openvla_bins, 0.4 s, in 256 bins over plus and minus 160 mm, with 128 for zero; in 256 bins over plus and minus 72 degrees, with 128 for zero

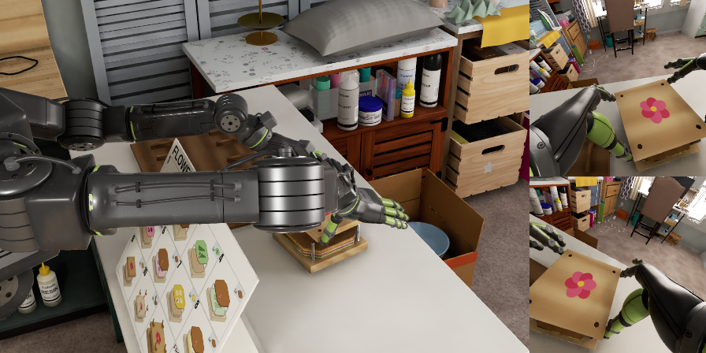R 162 98 1307, -13 65 75, 89 -26 38, 96, tips 8 -12 122, 18 106 124, 4 153 102, -18 147 95, -39 125 83. L 81 28 1413, 28 95 16, -82 32 -48, 96, tips 9 11 123, 17 -106 124, 4 -131 114, -17 -144 98, -32 -103 103. Base. Camera 870, -4 -84 -54

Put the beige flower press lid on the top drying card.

122 133 126 128 128 129 255 128 128 128 128 128 128 128 128 128 128 128 128 128 128 128 123 133 126 127 128 128 255 128 128 128 128 128 128 128 128 128 128 128 128 128 128 128 128 128 128
